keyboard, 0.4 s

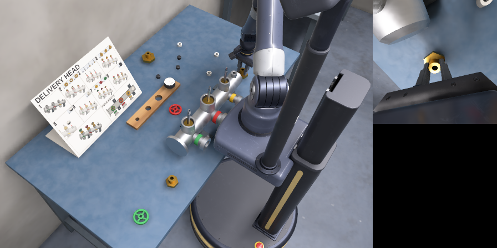R 290 1190 1173, 0 100 0, -76 0 65, 26. Base. Camera 2026, 1 81 58, 100 -2 0

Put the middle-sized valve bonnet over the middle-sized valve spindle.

> a5 r49 s2 q5 x25
